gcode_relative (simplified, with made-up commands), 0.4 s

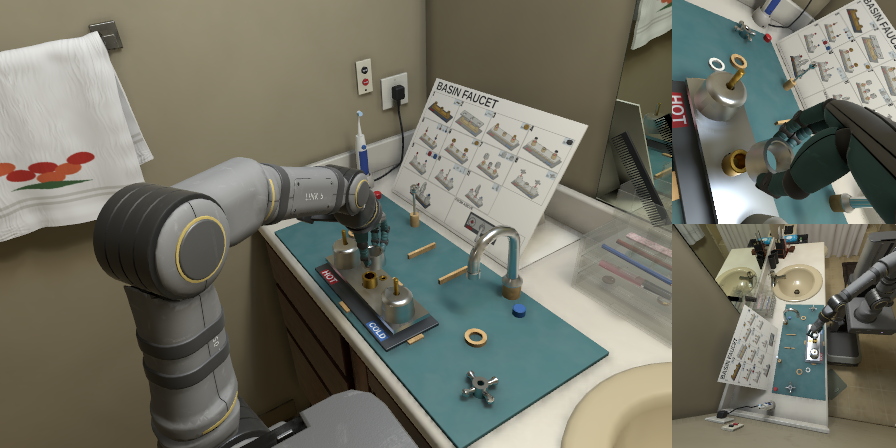R 302 -352 116, -1 0 -100, 56 -83 0, 34, tips 13 15 104, 20 62 106, 5 61 106. Base. Camera -302 -14 630, 77 -35 -54, -47 -87 -11

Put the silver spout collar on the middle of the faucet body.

G91 G1 X2.7 Y0.9 Z-12.8 A0.0 B0.3 C0.7 S19.3
